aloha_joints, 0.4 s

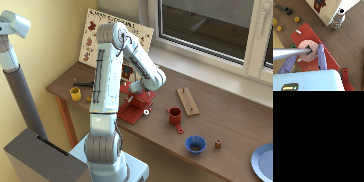R joints -29 44 -28 123 90 65 13, 537 175 130, 32 63 -71, 89 -45 0, 58. Torso joints 497. Camera -475 -620 1295, 56 46 -68, 58 -81 -7
[-0.508, 0.762, -0.494, 2.155, 1.571, 1.130, 0.220, 0.80, 0.497]

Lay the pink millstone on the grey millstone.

[-0.502, 0.753, -0.496, 2.159, 1.559, 1.131, 0.221, 0.90, 0.497]
